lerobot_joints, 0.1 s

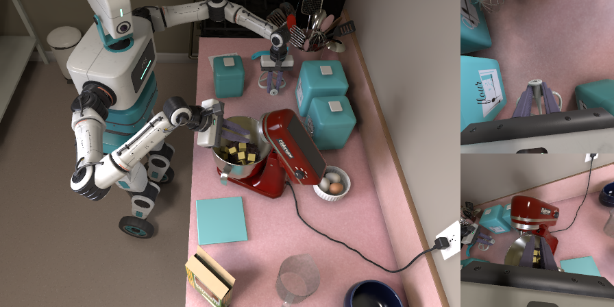R joints 106 64 -74 104 93 -71 47, 562 -241 326, 65 37 -67, 11 -91 -39, 14. L joints 96 29 -98 57 101 -86 -48, 612 234 75, 3 -8 -100, -96 -27 0, 25. Torso joints 393. Base. Camera 634 -901 1186, -10 56 -82, 98 22 3
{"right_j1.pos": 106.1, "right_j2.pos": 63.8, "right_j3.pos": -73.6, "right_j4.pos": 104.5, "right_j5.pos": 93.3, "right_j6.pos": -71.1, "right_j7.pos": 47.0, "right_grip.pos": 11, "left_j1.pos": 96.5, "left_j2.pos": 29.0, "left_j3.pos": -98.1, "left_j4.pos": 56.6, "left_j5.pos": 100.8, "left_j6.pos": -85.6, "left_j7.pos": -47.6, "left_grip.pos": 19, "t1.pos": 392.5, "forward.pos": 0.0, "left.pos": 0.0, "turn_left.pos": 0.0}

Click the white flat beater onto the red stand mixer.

{"right_j1.pos": 106.2, "right_j2.pos": 63.8, "right_j3.pos": -73.6, "right_j4.pos": 104.5, "right_j5.pos": 93.3, "right_j6.pos": -71.1, "right_j7.pos": 47.0, "right_grip.pos": 11, "left_j1.pos": 98.1, "left_j2.pos": 28.5, "left_j3.pos": -97.2, "left_j4.pos": 55.8, "left_j5.pos": 101.0, "left_j6.pos": -88.2, "left_j7.pos": -47.7, "left_grip.pos": 0, "t1.pos": 392.5, "forward.pos": 0.0, "left.pos": 0.0, "turn_left.pos": 0.0}
